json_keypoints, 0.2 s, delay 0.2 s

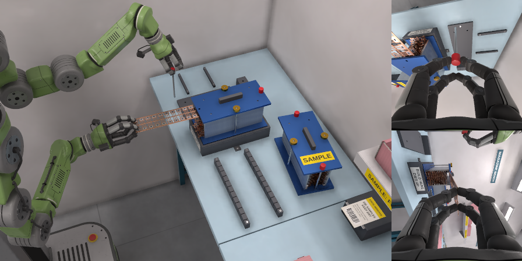R 444 45 182, 99 1 12, -12 1 99, 0, tips 19 -4 144, 18 6 145, -18 7 145, -18 -4 145. L 654 211 250, 41 -7 -91, 17 99 0, 12, tips 19 12 146, 18 -16 146, -18 -6 146, -18 4 146. Base. Camera 354 -950 1278, 20 62 -76, 94 -33 -3
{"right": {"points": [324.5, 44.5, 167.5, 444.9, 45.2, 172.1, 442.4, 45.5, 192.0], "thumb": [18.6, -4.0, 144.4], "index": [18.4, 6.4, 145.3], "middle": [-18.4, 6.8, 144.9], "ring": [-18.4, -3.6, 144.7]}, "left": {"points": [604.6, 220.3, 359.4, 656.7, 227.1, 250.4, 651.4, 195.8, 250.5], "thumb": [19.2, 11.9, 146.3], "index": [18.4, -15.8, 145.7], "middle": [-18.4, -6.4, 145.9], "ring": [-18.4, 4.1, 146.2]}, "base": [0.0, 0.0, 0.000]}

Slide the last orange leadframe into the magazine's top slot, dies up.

{"right": {"points": [331.2, 43.9, 159.1, 451.5, 44.7, 164.1, 449.0, 45.0, 183.9], "thumb": [18.6, 21.9, 126.7], "index": [18.4, -34.5, 113.3], "middle": [-18.4, -32.3, 114.9], "ring": [-18.4, 33.5, 115.7]}, "left": {"points": [604.5, 220.2, 359.6, 655.7, 221.2, 250.6, 652.3, 201.5, 250.7], "thumb": [19.2, -1.1, 140.3], "index": [17.4, 3.2, 137.7], "middle": [-18.4, 12.0, 136.5], "ring": [-18.4, -15.2, 135.6]}, "base": [0.1, 0.0, 0.000]}
